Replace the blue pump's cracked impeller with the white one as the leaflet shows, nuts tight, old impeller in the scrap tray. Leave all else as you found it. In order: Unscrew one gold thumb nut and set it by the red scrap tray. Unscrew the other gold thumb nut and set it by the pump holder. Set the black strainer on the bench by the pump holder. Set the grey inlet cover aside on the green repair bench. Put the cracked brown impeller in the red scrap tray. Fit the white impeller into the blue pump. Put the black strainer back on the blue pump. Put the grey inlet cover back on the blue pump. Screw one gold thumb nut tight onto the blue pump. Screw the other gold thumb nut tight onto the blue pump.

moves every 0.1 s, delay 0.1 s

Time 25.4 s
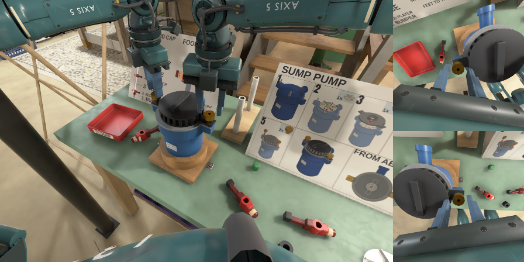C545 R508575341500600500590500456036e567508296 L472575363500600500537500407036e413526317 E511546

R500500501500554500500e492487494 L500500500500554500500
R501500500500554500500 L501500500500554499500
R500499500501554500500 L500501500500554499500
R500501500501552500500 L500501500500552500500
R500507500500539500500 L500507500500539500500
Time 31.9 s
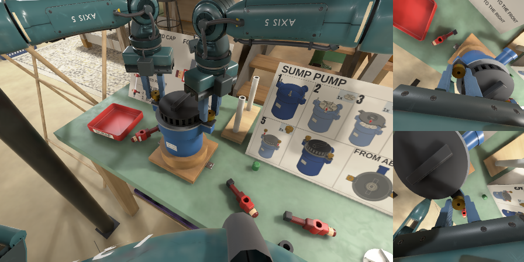C545 R508579341500600500563500578026e569515298 L472579363500600500599500515026e413525317 E511546

R500502500500449500500 L500501502500448501500
R501502500500469500500 L500501502500469501500
R501502500500489500500 L500501502500489501500
hold
hold
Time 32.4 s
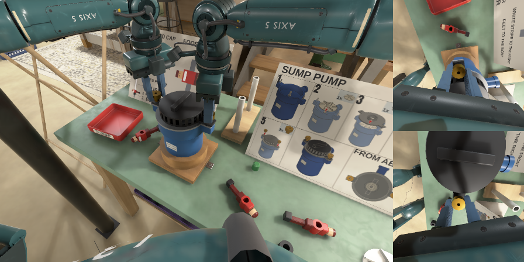C545 R508579341499600500518500598026e570517299 L473579363501600500579500561026e413525317 E511546

R501493500500509499510 L499492501500509501510
R501485500500519499500 L500484501500520501500
R500487500500534500500 L500485500500534500500
R499495500500548500500 L500496500500547500500
R500500501500554500500 L499501501500553500500e500501500
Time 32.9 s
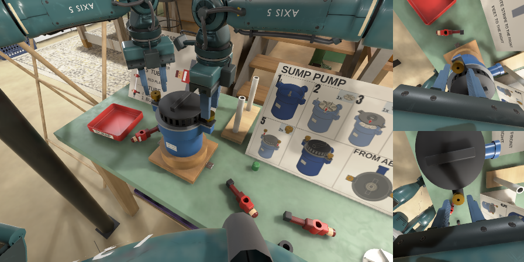C545 R508575341500600500563500578036e569514298 L472575363500600500599500516036e414524317 E511546

R500500501501554500500 L500501501500554499500
R500500499501554500500 L500500500500554499500
R500500500500554500500 L499500500500554500500
R500500500500554501500e496489496 L499500500500554500500
R500500500500554500500 L500500500500554500500
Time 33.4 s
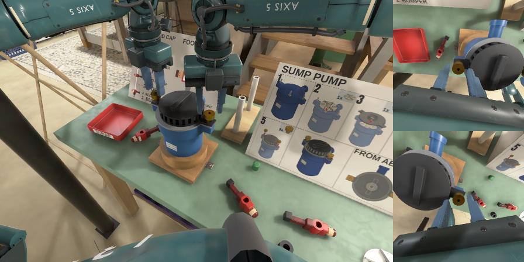C545 R508574341500600500599500485036e567509296 L472574363500600500564500423036e414525317 E511546

R500499500500553500500 L500500499500554499500e499501500
R500500500501553500500 L500500500499554499500
R501500500501554500500 L500500500500554500500
R501500500500554500500 L501500500500554500500
R500500500500554500500 L500500500500554500500
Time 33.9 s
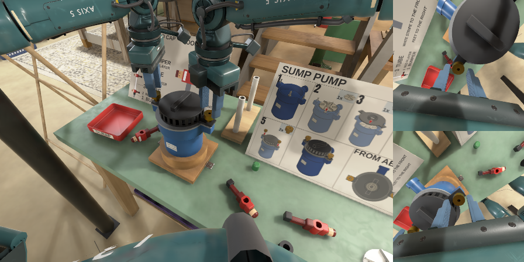C545 R508575341500600500538500408036e564503294 L472575363500600500466500406036e413527317 E511546

R499501501500552501500 L500502500500552499500
R500507500500539501500 L500508500499539499500
R500513500500526500496 L500513500499526500496e501503501
R500511500500520500500 L500511500500520500500
R500505500500514500464 L500505500501514500464
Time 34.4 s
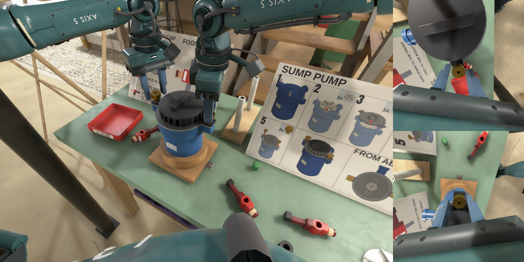C545 R508579341500600500471500404032e561501293 L472579363500600500414500449032e413529317 E511546

R501501500500487500500 L500502500500487500500
R501501501500460500500 L501501500500460500500
R501501501500448500500e506508504 L501501500500448501500
R500501501500444500500 L500501500500445501500
R500501501500444500500 L500501500500445500500
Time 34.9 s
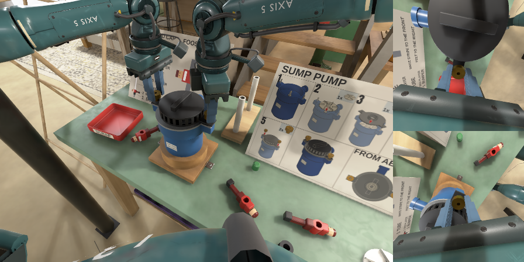C545 R508579341500600500545500411027e564504295 L472579363500600500474500403027e413529317 E511546

R500501501500444500500 L500501500500445500500e499496499
R500501501500444499500 L500501500500445501500
R500502501500445499500 L501501500500446501500
R500502501500445500500 L500501500500446500500
R500502500499445500500 L501501500500445500500
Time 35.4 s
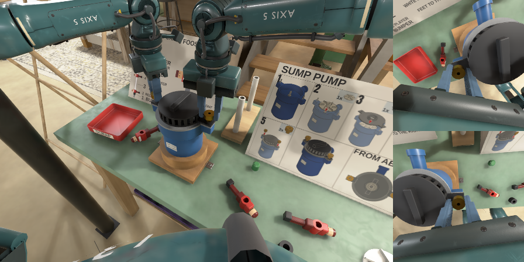C545 R508579341500600501599500483026e568510297 L472579363500600500562500422026e413528317 E511546

R500502499499443500500 L501501500500444500500
R500502499499443500500 L501501501501444500500e500494499
R500502499500445500500 L501501501500446501500
R500502499500445500500 L501501501500445501500
R501502499499444499500 L501501501501444501500
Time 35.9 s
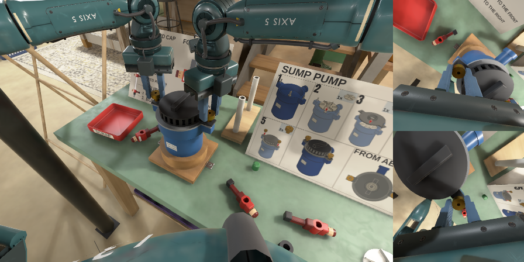C545 R508579341499600501564500577026e570516298 L472579363500600499599500516026e413526317 E511546

R501502500499448499500e501505501 L500501501501449501500
R501502500499468499500 L500501501500469501500
L500501501500489501500
R501502500500498500500
hold
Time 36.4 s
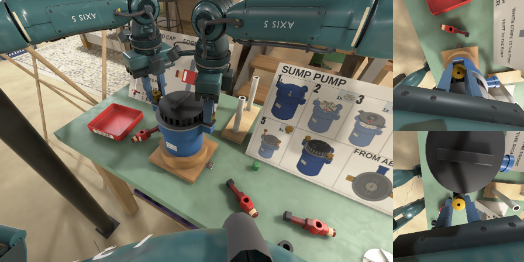C545 R508579341500600500519500598026e570517299 L472579363500600500579500561026e413525317 E511546

hold
R501493500500508500510 L500492501500509501510
R501486500500519500500 L500485501500519500500
R500487500500534500500 L500484500500534500500
R500495500500547500500 L500495499500547500500
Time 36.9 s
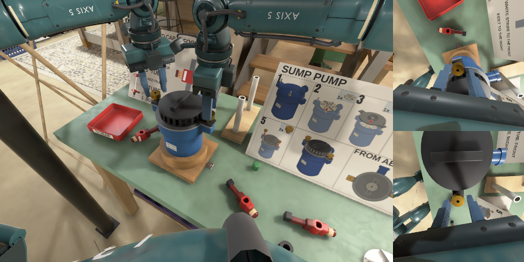C545 R508574341500600500547500588036e569514298 L472574363500600500594500535036e413524317 E511546

R500500501500553500500 L500500501500553500500
R500500500500554500500 L500501501500554500500e500501500
R500500499500554500500 L500500500500554500500
R500500500500553500500e495489496 L500500499500554499500
R500500500500554500500 L500501500499554499500
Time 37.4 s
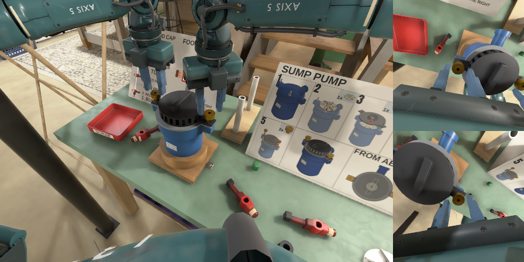C545 R508574341500600500600500506036e567509296 L473574363500600500578500438036e413525317 E511546

R500500500500554500500 L499500500499554500500
R500500500500554500500 L500499500500554500500
R500499500500554500500 L501500500500554499500e500499500
R500500500500554500500 L500501500500554499500
R501500500501554500500 L500500500500554499500
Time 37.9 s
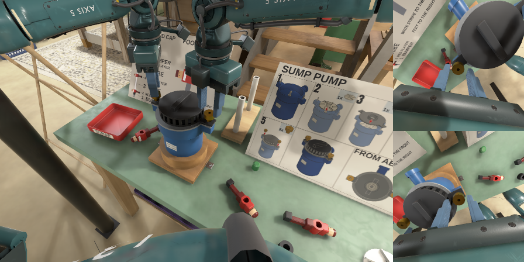C545 R508574341500600500556500417036e565504294 L472574363500600500486500401036e413526317 E511546

R501500500500554500500 L500500500500554500500
R500501500500551500500 L500501500500551500500
R500507501500539500500 L500508500500540500500
R500513500500526500496 L500514500500526500496
R500511500500520500500 L500511500500520500500
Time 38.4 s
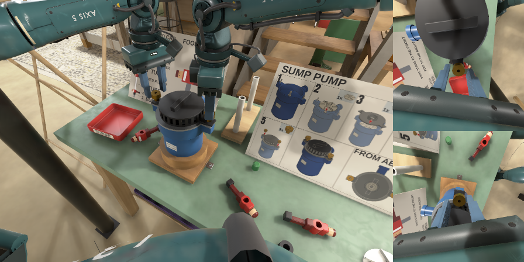C545 R508577341500600500478500402036e561501293 L472578363500600500418500442034e413529317 E511546

R500506500500514500464 L500505500500514500466
R500501500500487500500 L500502500500487500500
R501501501500460500500 L501501500500460500500
R500501501500447500500e508508504 L501501500500447500500e500496499
R500501501500445500500 L500501500500445500500
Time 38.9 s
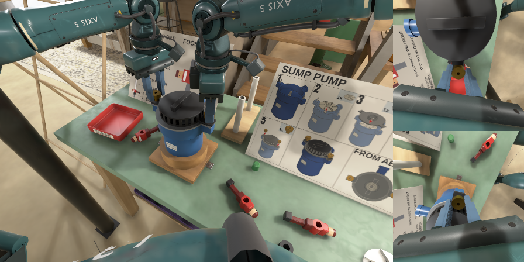C545 R508579341500600500515500401027e563503294 L472579363500600500446500416027e413530317 E511546

R500501501500445500500 L500501500500445500500
R500501501500445500500 L500501500500446500500
R500501501500444500500 L500501500500446501500
R500501501500444500500 L500501500500445501500e500496499
R500501501500445500500 L500501500500445500500
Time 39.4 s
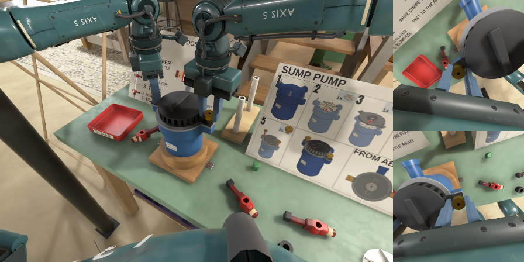C545 R508579341500600500593500464027e567509296 L472579363500600500546500411027e413528317 E511546

R500502500500445500500 L501501500500445500500
R500502499499443500500 L501501500500445500500
R500502499499443500500e502508503 L501501500500445500500
R500502499499445500500 L501501500500445501500
R500502499500445500500 L501502501500445501500e502495500
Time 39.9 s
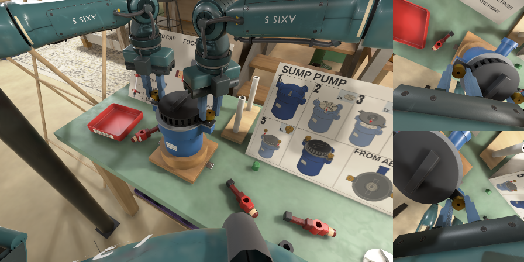C545 R508578341500600500578500563026e569514298 L472579363500600500600500495026e413527317 E511546

R501502500500445500500 L501502501500445501500
R501502500499448499500 L501502501500449501500
R501502500499467499500 L500502500500468501500
hold
R501502500500498500500
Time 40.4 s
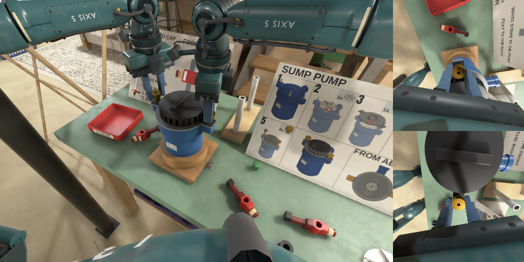C545 R508578341500600500519500598026e570517299 L472579363501600500580500561026e413526317 E511546

L500502500500500501500
hold
hold
R501493500500508500510 L500493500500509501510
R501485500500519500500 L500485500500520500500
R501485500500534500500 L501484500500534500500
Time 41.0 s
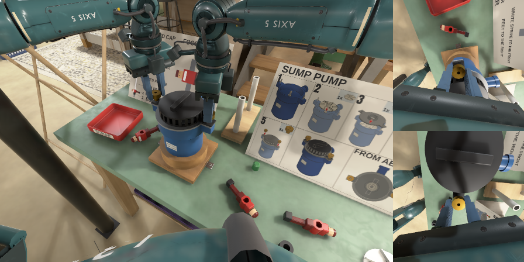C546 R508577341500600500527500596033e570515298 L472577362500600500585500553031e413524316 E511546

R500495499500547500500 L500494499500547500500
R499501501500553500500e495489497 L500501501500553500500
R500500501500554500500 L499501501500554500500
R500499499500554500500 L500500500500555500500
R500500499500554500500 L500500500500554500500e500500500
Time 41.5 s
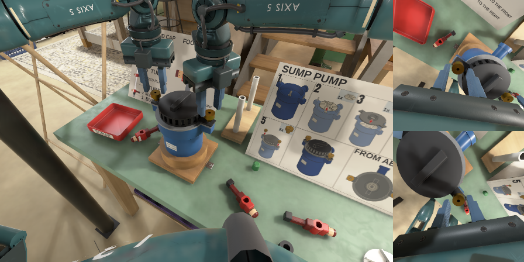C545 R508574341500600500593500536036e568510297 L472574363500600500593500464036e414526317 E511546

R500501500500554500500 L500501500500553500500
R500500501500554500500 L500500500499554499500
R500500500500554500500 L500500500499554499500
R500500500500554500500 L500500500500554500500
R501500500500554500500 L500500500500554500500
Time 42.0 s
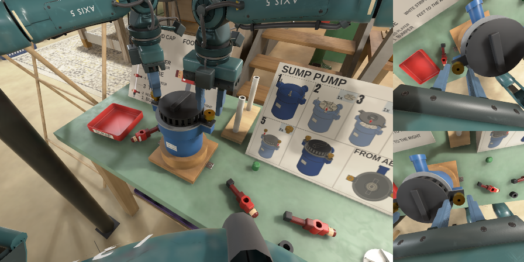C545 R508574341500600500579500438036e565505295 L473574363500600500517500402036e414527317 E511546

R501499500500554500500e492486494 L500500500500554499500e500500500
R500500500500554500500 L500500500500555499500
R500501500501551500500 L499501500500551500500
R500507500500539500500 L500508500499539500500
R500513500500526500496 L501513500499526500496
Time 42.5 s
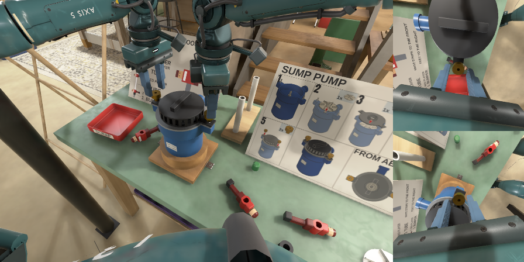C545 R508575341500600500492500400036e561500292 L472575363500600500427500431036e413529317 E511546

R500511501500520500500 L500511500500520500500
R500505500500514500465 L500506500500514500464
R500502500500488500500 L500502500500487500500
R501501501500459500500 L501501500500460500500
R501501501500447500500 L500501500500448500500e499496499
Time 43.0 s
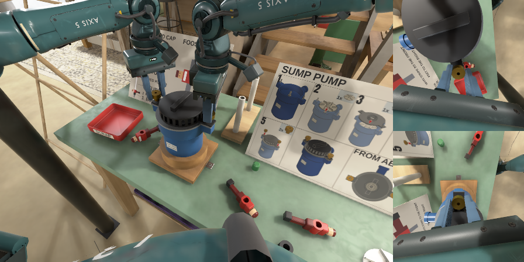C545 R508579341500600500484500401027e562501293 L472579363500600500423500436027e413531318 E511546

R500502501500444500500 L500501500500445500500
R500502501500444500500 L500501500500444501500
R500502501500445500500 L500501500500445501500
R500502501500445500500 L500501500500446501500
R500502501500444500500 L500501500500446501500
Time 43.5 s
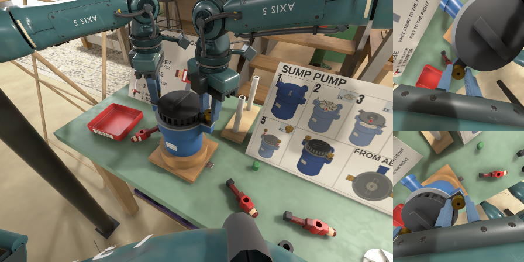C545 R508578341500600500577500437026e566508296 L472578363500600500516500401026e413529317 E511546

R500502501500444500500 L500501499500445500500
R500502500500445500500e503508503 L500501499500445500500e499495500
R500502500500443500500 L501501499500445500500
R500502500500444500500 L501501500500445500500
R500502500500445500500 L501501500500445500500
